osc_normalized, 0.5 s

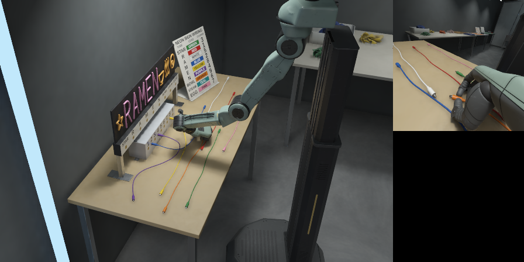R 460 -272 848, 7 -48 -88, -98 -20 3, 0, tips 23 41 128, 26 66 131, 8 53 79, -14 49 71. Base. Camera 323 1687 2305, 7 -81 -59, -100 -9 0

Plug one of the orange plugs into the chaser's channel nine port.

[0.006, -0.011, 0.116, 0.003, -0.015, 0.041, 1.00, -0.008, -0.023, 0.014, -0.007, 0.013, 0.015, 0.000, 0.007, -0.020, 0.000, 0.017, -0.020, 0.000, 0.000, 0.000]
